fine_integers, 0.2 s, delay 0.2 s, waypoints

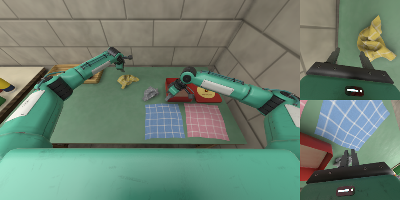R 520 -115 127, -3 38 -93, -72 63 28, 10. L 852 226 129, 54 -3 -84, -84 4 -54, 66. Base. Head 0 54. Camera 129 0 661, 58 0 -82, 0 -100 0
52019,-11522,12694,-11724,27263,5531,1005,85243,22586,12947,-18586,19491,-5683,6633,0,0,0,22,9485

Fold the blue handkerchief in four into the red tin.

53030,-16520,11694,-17852,24597,2047,1005,85189,22656,13001,-18582,19525,-5648,6632,7,-65,-1,30,9484
